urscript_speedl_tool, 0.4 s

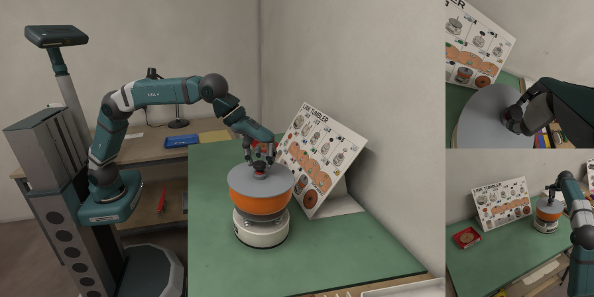R 76 338 583, 0 100 0, 91 0 -41, 21, tips 14 21 125, 15 70 126, 7 44 70. Camera 575, -4 44 90, 100 8 0

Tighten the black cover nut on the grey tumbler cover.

speedl(in_tool([0.000, 0.000, 0.000, 0.00, 0.00, 0.00]), a=5)
rq_move(213)
set_thumb([-0.047, 0.017, 0.000])
set_index([0.046, -0.016, 0.000])
set_middle([0.000, 0.000, 0.000])
